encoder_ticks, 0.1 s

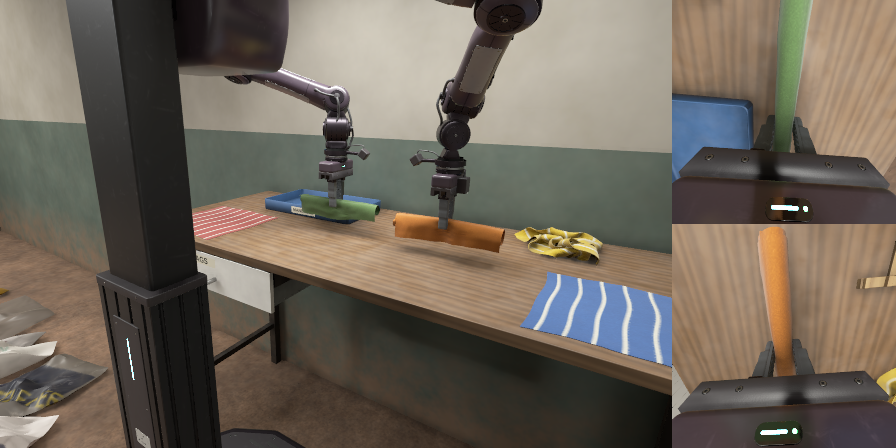R joints 66 57 -100 87 -59 -11 27, 446 -336 938, 0 0 -100, 100 1 0, 24. L joints 66 7 -97 64 -70 -17 56, 476 2 938, 0 0 -100, -100 0 0, 25. Torso joints 945. Base. Camera -459 -627 1202, 80 54 -28, 56 -83 0
2805,2700,908,3036,1379,1921,2357,24,2797,2128,942,2775,1252,1850,2680,25,945,0,0,2048

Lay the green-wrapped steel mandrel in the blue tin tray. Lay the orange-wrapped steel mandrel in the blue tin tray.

2817,2720,914,3071,1360,1917,2371,0,2810,2131,953,2787,1233,1853,2689,0,945,0,0,2048
